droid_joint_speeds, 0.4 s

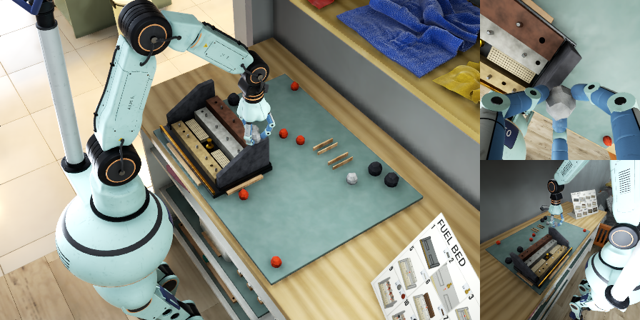R joints 5 12 118 0 45 79, 404 -35 192, 0 0 -100, 10 -99 0, 30, tips 0 -23 146, 20 11 146, -20 11 146. Torso joints 309. Base. Camera -273 -1142 1436, 34 61 -72, 85 -53 -5

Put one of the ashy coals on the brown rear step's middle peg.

[-0.55, 0.10, -0.15, -0.09, 0.04, 0.41, 0.89, 0.000, 0.000, 0.000, 0.000, 0.000, 0.000, 0.000, 0.000, 0.000, 0.000, 0.000, 0.000, 0.000]
